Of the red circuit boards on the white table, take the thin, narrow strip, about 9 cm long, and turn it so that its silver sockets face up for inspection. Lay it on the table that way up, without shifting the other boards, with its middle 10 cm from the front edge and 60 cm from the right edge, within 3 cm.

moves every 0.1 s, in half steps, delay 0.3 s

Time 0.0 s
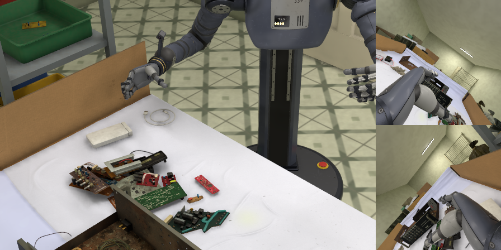C535 R457752661524502403403493476096t515488623i521606624m504606625r487607622l472604602e500775784 L596712594402513512515525596096t515512623i521394624m504394625r487393622l472396602e656765672

hold
Rm500498500
Ri498500500m500481499r500489501l500498501
Ri496500500m500456485r500458494l502476507
Ri495500500m502446462r502437467l506446496
Rm502461457r503451448l507440468
Ri498500500m502484471l505464455
Rl501490466
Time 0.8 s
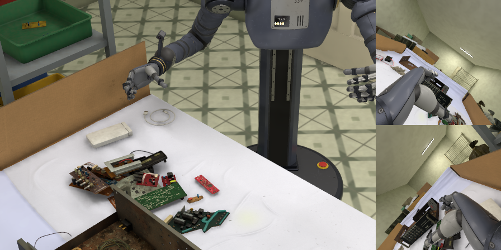C535 R457752661524502403403493476080t515488623i517606624m504559608r488560612l475574609e500775784 L596712594402513512515525596096t515512623i521394624m504394625r487393622l472396602e656765672

Rm500499494l500501485
Rt500501500i500499500m500500495r500501495
R505506493506500502500t500509501i500491501l500501497
R514514482513502506500t500514501i500488501
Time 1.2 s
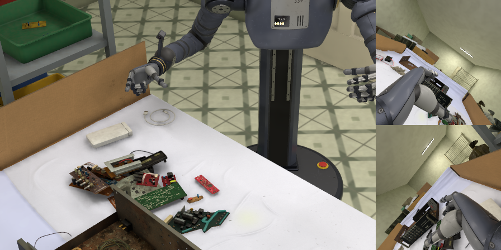C535 R457752661524502403403493476072t515488623i515605624m506543578r490539570l478538562e500775784 L596712594402513512515525596096t515512623i521394624m504394625r487393622l472396602e656765672

R525524467520504509500t500514499i500485495
R535536454527506509500t500512493i500486489
R544544443530504511500t500513485i500487484e524544434
R549548436534504512500t501510485i501490488e500532435
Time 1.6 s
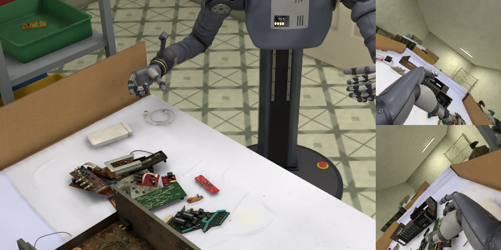C535 R461757656521515403403491477047t515504623i515588622m506544574r490540566l478539559e502779779 L596712594402513512515525596096t515512623i521394624m504394625r487393622l472396602e656765672

R549552432534502512500t501509490i501497494e477522438
R547554431534498512500t500504496i500497499e477522431
R544554432534494512500t500503498i500498500e480520424
R544550434533490510500e476514424
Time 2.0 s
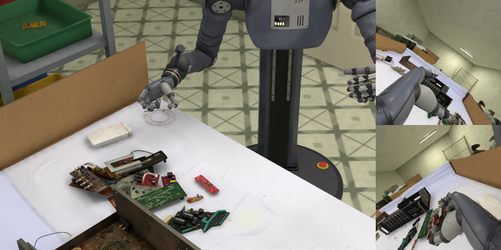C535 R470768643517537408403488477029t516516608i516576608m506544574r490540566l478539559e503787765 L596712594402513512515525596096t515512623i521394624m504394625r487393622l472396602e656765672

R539548439534486508500t501505499i501496499m500500498r500500498l501500499e468508428
R534544445534484508500t500501500i500498499m501500500r500500499l501500500e462502431
R531540452533482505500i500501500m500500501r500500501e460496435
R526536459531482504500m500500501r500500501l500500501e461492438
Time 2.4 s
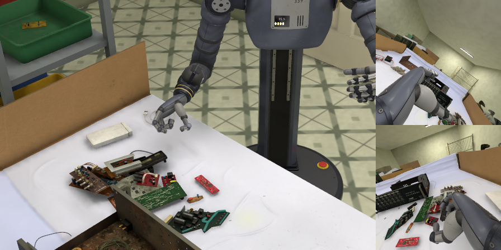C535 R480780629519560422406487468023t516520606i517573608m506544574r490540566l479539559e499790748 L596712594402513512515525596096t515512623i521394624m504394625r487393622l472396602e656765672

R522532464529480504500
R520530467530480502500
R515522474525484502500
R511514485517488501500
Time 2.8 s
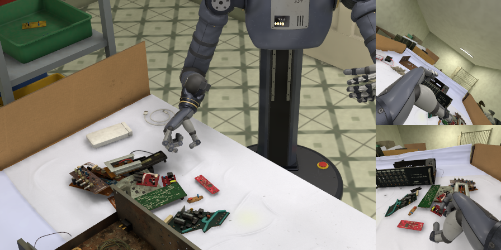C535 R487790620525577442412492452024t516520606i517574607m506544574r490540566l479539560e491789734 L596712594402513512515525596096t515512623i521394624m504394625r487393622l472396602e656765672

R508508492511492500500
R502504494506496501500
R502504496
hold
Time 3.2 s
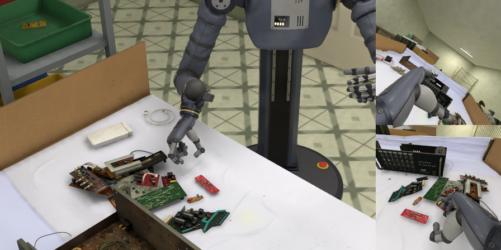C535 R490794617529585456417499444024t516520606i517574607m506544574r490540566l479539560e487787726 L596712594402513512515525596096t515512623i521394624m504394625r487393622l472396602e656765672

R501500498500498500500
hold
hold
R503502499
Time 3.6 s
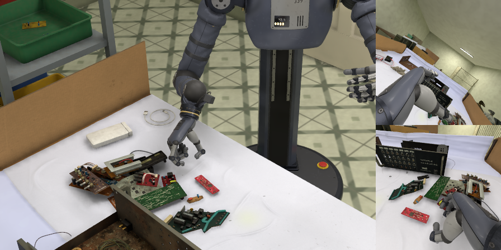C535 R490794616530586458418500442024t516520606i517574607m506544574r490540566l479539560e487787725 L596712594402513512515525596096t515512623i521394624m504394625r487393622l472396602e656765672

R511510489
R520520478
R524530473502502501500
R525536472
R520534478
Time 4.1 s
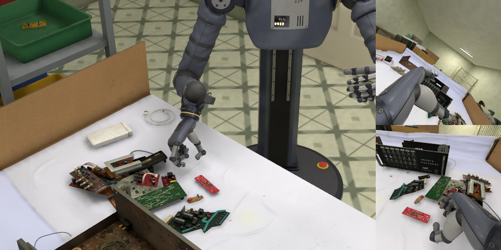C535 R492797614530586458418500442024t516520606i517574607m506544574r490540566l479539560e489787723 L596712594402513512515525596096t515512623i521394624m504394625r487393622l472396602e656765672

R514528487
R506518492
R504512495
hold
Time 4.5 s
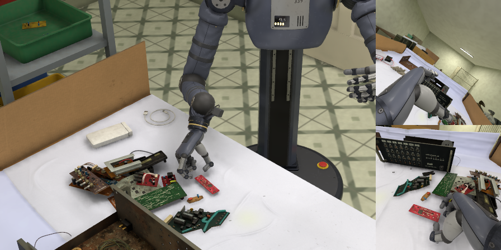C535 R496803609529586458418500443024t516520606i517574607m506544574r490540566l479539560e493788720 L596712594402513512515525596096t515512623i521394624m504394625r487393622l472396602e656765672

R500502500
hold
hold
R500500500
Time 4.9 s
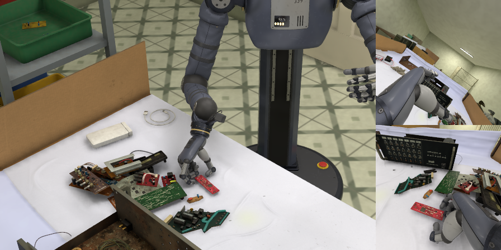C535 R497806608529586458418500443024t516520606i517574607m506544574r490540566l479539560e494789720 L596712594402513512515525596096t515512623i521394624m504394625r487393622l472396602e656765672

R500502500
R500504500
R500506500
R500508500
hold
R500500500
hold
Ri499499500
hold
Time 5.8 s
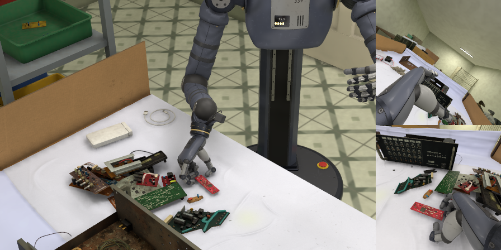C535 R497806609529586458418500443024t517520606i517574607m506544574r490540566l479539560e494789720 L596712594402513512515525596096t515512623i521394624m504394625r487393622l472396602e656765672

Rt500499500
hold
Rt500504500i500495500
R502502501
Ri500495500
Rt500503500i500495500
R498502499t500503500i500495500
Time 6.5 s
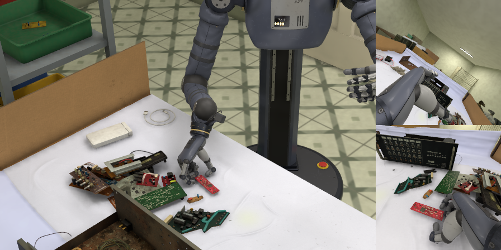C535 R497806608529586458418500443021t517521606i517571607m506544574r490540566l479539560e494789720 L596712594402513512515525596096t515512623i521394624m504394625r487393622l472396602e656765672

Ri501495500
Rt500503500i501495500
Rt499500500i500499500
Rt500501499i500499499m500500498r500500498l500500498
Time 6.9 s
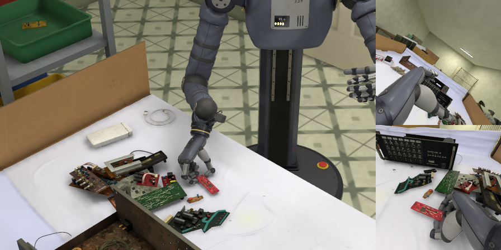C535 R497806609529586458418500443014t517525606i517565608m506544574r490540566l479539560e494789720 L596712594402513512515525596096t515512623i521394624m504394625r487393622l472396602e656765672

Rm500500497r500500497
R500498500t500503499i500497499m500500497r500500497l500500497
R500492500t500503500m500500497r500500497
R500482500
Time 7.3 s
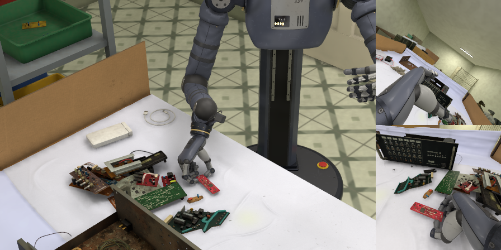C535 R497806608529586458418500443013t518526606i518564607m506544572r490540564l479539558e494789720 L596712594402513512515525596096t515512623i521394624m504394625r487393622l472396602e656765672

R500472500m500500498r500501498l500501498
R500468500
R500470500
R500478500
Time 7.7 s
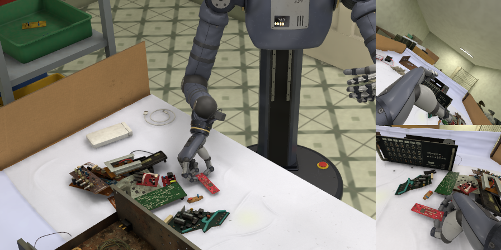C535 R497802609529586458418500443012t518527607i518564608m506544569r490540561l478540556e494788719 L596712594402513512515525596096t515512623i521394624m504394625r487393622l472396602e656765672

R500488500
hold
hold
R500492500506494502500
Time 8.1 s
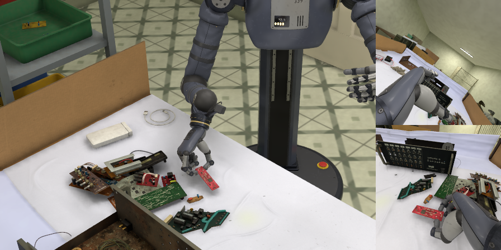C535 R497798609529586458418500443012t518527607i518564608m506544569r490541561l478540555e493788717 L596712594402513512515525596096t515512623i521394624m504394625r487393622l472396602e656765672

R501484498512488507500
R502480496516482513500
R502478496519480517500
R503478497521478518500
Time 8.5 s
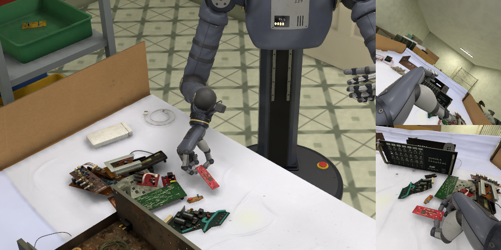C535 R497796609529588463421500439012t518527607i518564608m506544569r490541561l478540555e492787715 L596712594402513512515525596096t515512623i521394624m504394625r487393622l472396602e656765672

R506478496522476520500
R507478494519476521500
R509480493519478521500
R510482491519478521500
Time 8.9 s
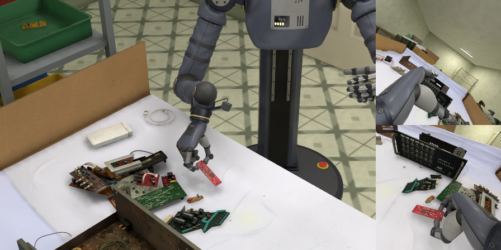C535 R498792608520596481432500427012t518527607i518564608m506544569r490541561l478540555e486781706 L596712594402513512515525596096t515512623i521394624m504394625r487393622l472396602e656765672

R510482491517478522500
R512484492514476523500
R515486491514476523500
R515488491513478525500
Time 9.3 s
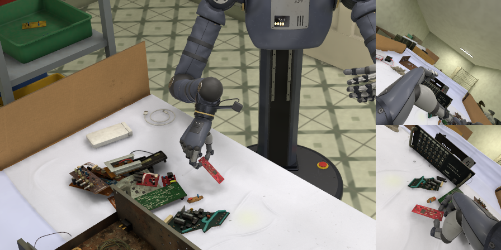C535 R499788607505600497446500416012t518527607i518564608m506544569r490541561l478540555e484776697 L596712594402513512515525596096t515512623i521394624m504394625r487393622l472396602e656765672

R515488491513478525500
R517490492511478524500
R517492490509478525500
R517494490508478527500
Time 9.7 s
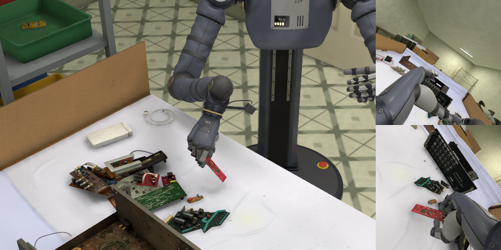C535 R502785606485599507461500408012t518527607i518564608m506544569r490541561l478540555e484771690 L596712594402513512515525596096t515512623i521394624m504394625r487393622l472396602e656765672

R517494490508476527500
R518496493506476527500
R518496493503478528500
R518498493503478528500
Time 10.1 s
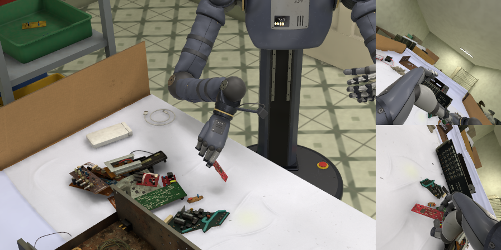C535 R505783604463593508478500402012t518527607i518564608m506544569r490541561l478540555e485767685 L596712594402513512515525596096t515512623i521394624m504394625r487393622l472396602e656765672

R518500493503478528500e497486488
R518500493501476529500
R518500493499476528500
R518504494499478528500
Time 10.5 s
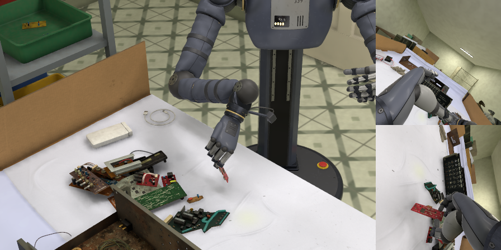C535 R508782601441580501498500400012t518527607i518564608m506544569r490541561l478540555e485764682 L596712594402513512515525596096t515512623i521394624m504394625r487393622l472396602e656765672

R517504496497478527500
R517504496497478527500
R516506498494478528500
R516506498493476527500
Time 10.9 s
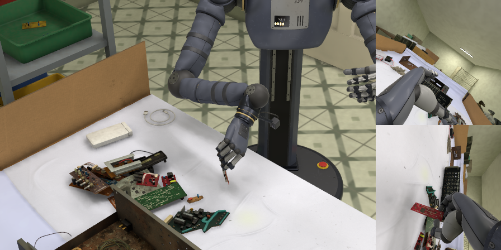C535 R512782600426566488515500401012t518527607i518564608m506544569r490541561l478540555e485763681 L596712594402513512515525596096t515512623i521394624m504394625r487393622l472396602e656765672

R515508500493476527500
R514508502491478527500
R514510502491478527500
R514510504489478526500
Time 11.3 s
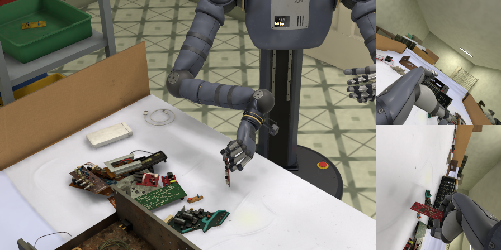C535 R515783599417547471533500406012t518527607i518564608m506544569r490541561l478540555e483763682 L596712594402513512515525596096t515512623i521394624m504394625r487393622l472396602e656765672

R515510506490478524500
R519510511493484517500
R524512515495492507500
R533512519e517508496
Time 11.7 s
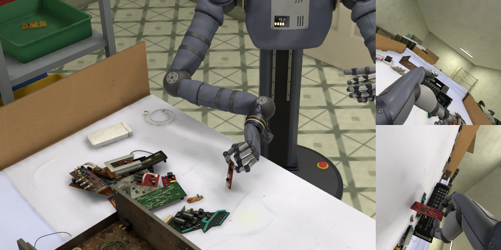C535 R518784599416530456547500412012t518527607i518564608m506544569r490541561l478540555e480764685 L596712594402513512515525596096t515512623i521394624m504394625r487393622l472396602e656765672

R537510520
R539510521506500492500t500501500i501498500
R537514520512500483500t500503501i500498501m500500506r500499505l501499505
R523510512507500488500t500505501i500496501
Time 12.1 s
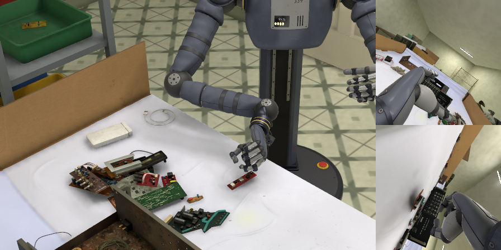C535 R526787603417528452550499413009t518528606i518561607m506544569r490541561l478540555e483766685 L596712594402513512515525596096t515512623i521394624m504394625r487393622l472396602e656765672

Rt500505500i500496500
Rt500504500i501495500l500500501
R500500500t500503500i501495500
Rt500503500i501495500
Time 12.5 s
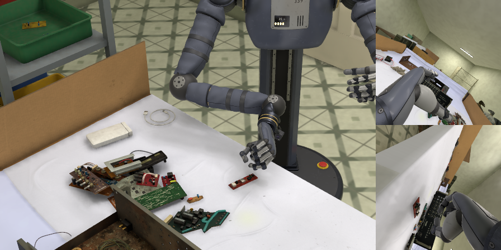C535 R530789606419535453550500413003t518533607i518558608m506543574r490540565l479539559e486768685 L596712594402513512515525596096t515512623i521394624m504394625r487393622l472396602e656765672

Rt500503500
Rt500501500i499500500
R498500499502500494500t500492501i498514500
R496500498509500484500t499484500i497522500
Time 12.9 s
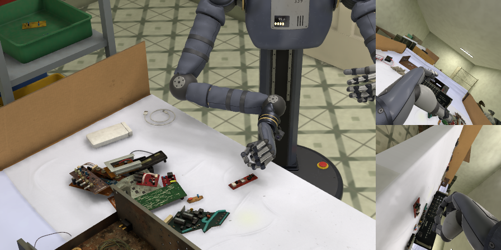C535 R530789606419535453550500413000t518537607i520552608m506544574r490540566l479539560e486768685 L596712594402513512515525596096t515512623i521394624m504394625r487393622l472396602e656765672

R494502498514500478500
R493502497516498472500t499490500
R493502497517498470500t499496499
R493502497517500470500
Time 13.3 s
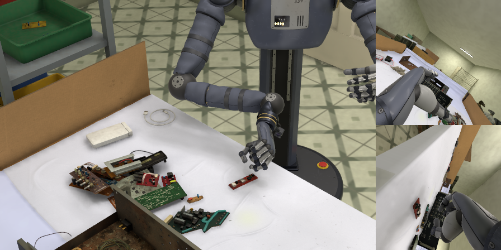C535 R529790605423546456550500413019t517524607i517571608m506544574r490540566l479539560e484767686 L596712594402513512515525596096t515512623i521394624m504394625r487393622l472396602e656765672

R493504497517500470500
R493504497518498468500
R493504497518500468500
R493504497518500468500
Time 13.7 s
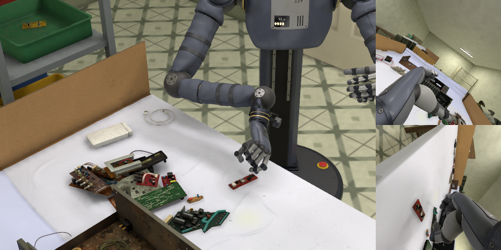C535 R528791605436568463551501414024t516520606i516574608m506544574r490540566l479539560e480766687 L596712594402513512515525596096t515512623i521394624m504394625r487393622l472396602e656765672

R493506497517500470500
R493508497517500470500
R493508497518498468500e481488505
R493508497518498468500
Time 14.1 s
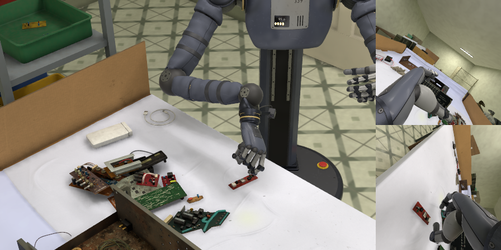C535 R527794604457587475551501414024t516520606i516574608m506544574r490540566l479539560e477765689 L596712594402513512515525596096t515512623i521394624m504394625r487393622l472396602e656765672

R493508497517500470500
R494510498517500470500
R494510498518498468500
R494510499518498468500
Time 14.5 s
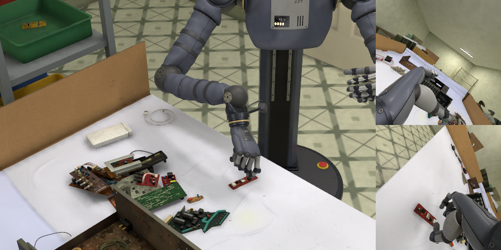C535 R527796604479597488552501415024t516520606i516574608m506544574r490540566l479539560e473763690 L596712594402513512515525596096t515512623i521394624m504394625r487393622l472396602e656765672

R494512499517500470500
R496514498517500470500
R497514497518500468500
R497514497517500470500
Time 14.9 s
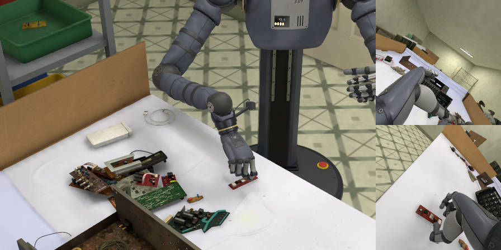C535 R527798604499600500553500415024t516520606i516574608m506544574r490540566l479539560e472762691 L596712594402513512515525596096t515512623i521394624m504394625r487393622l472396602e656765672

R498520499513500480500
R497528501506500492500
R499526502
R500520500
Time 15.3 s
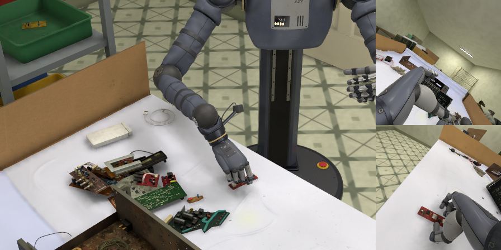C535 R527802604520597513553500415024t516520606i516574608m506544574r490540566l479539560e473764691 L596712594402513512515525596096t515512623i521394624m504394625r487393622l472396602e656765672

R500512500
hold
R500504500500500500500
hold
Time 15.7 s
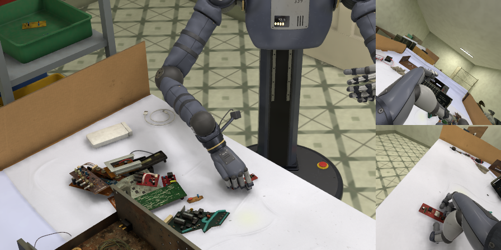C535 R527806604521597513553500415024t516520606i517573607m506544574r490540566l479539560e474765691 L596712594402513512515525596096t515512623i521394624m504394625r487393622l472396602e656765672

Ri500499500
Rt501504500i501495500
hold
R499502502i500495500
Rt500504501i500495501
hold
Rt500503500i501495500
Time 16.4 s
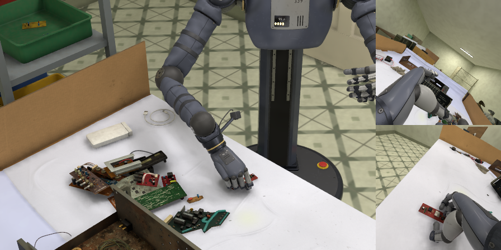C535 R527806604521597513553500415018t517523606i517568607m506544574r490540566l479539560e474765691 L596712594402513512515525596096t515512623i521394624m504394625r487393622l472396602e656765672

R500504500t500503500i501495500
Rt500503500i500495500
Rt499500500i500499499
R502504501t500502499i500497498m500500498r500500499l500500499
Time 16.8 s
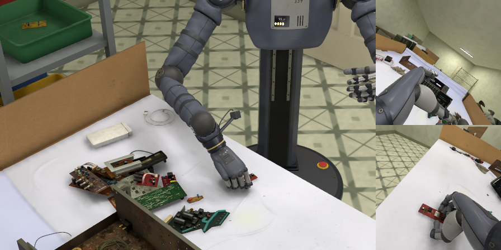C535 R527806605521597513553500415013t517526606i518563608m506544574r490540566l479539560e474765692 L596712594402513512515525596096t515512623i521394624m504394625r487393622l472396602e656765672

Rt500503498i501496497m500500497r500500497l500500497
Rt500504499i501495498m500500497
Rm500500497r500500497l501500497
Rm500500497r500500497
R500506500m500500497l501501498
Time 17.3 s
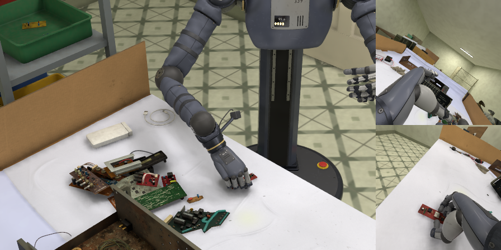C535 R527806605521597513553500415012t517527606i518563608m506544572r490540563l479539557e474765692 L596712594402513512515525596096t515512623i521394624m504394625r487393622l472396602e656765672

Rm500500497r500501497l500500498
hold
Rm500500497l500501498
Rr499501499
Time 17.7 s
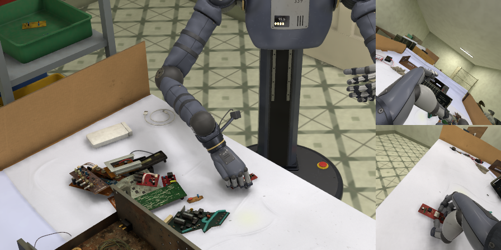C535 R527806605521597513553500415011t518527607i518564608m506544568r491540560l479540555e474765692 L596712595402513512515525596096t515512623i521394624m504394625r487393622l472396602e656765672

hold
hold
R500498500m500501499r500501499
R502494501
